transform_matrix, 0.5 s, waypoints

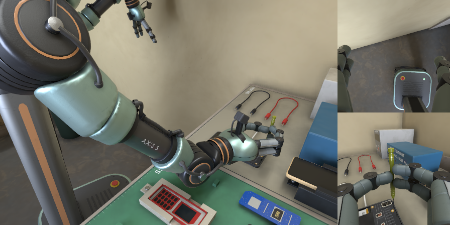R 371 -509 88, 100 -8 -2, -7 -100 3, 0, tips 0 -10 130, 12 6 131, -12 6 131. L 440 242 161, 37 0 -93, 0 -100 0, 126, tips 0 75 145, 12 -74 147, -12 -74 147. Base. Camera -75 -741 398, 47 72 -51, 84 -55 0
right matrix: 0.018 -0.075 0.997 0.371 0.030 -0.997 -0.075 -0.509 0.999 0.031 -0.015 0.088; gripper: 0.000; thumb: 0.000 -0.010 0.130; index: 0.012 0.006 0.131; middle: -0.012 0.006 0.131
left matrix: 0.929 0.000 0.371 0.440 -0.001 -1.000 0.003 0.242 0.371 -0.003 -0.928 0.161; gripper: 0.126; thumb: 0.000 0.075 0.145; index: 0.012 -0.074 0.147; middle: -0.012 -0.074 0.147
base: 0.000 0.000 0.000

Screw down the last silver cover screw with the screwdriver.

right matrix: 0.007 0.431 0.902 0.372 0.025 -0.902 0.430 -0.506 1.000 0.020 -0.017 0.085; thumb: 0.000 0.007 0.119; index: 0.012 -0.011 0.118; middle: -0.012 -0.012 0.115
left matrix: 0.928 0.000 0.371 0.440 -0.001 -1.000 0.003 0.241 0.371 -0.004 -0.928 0.161
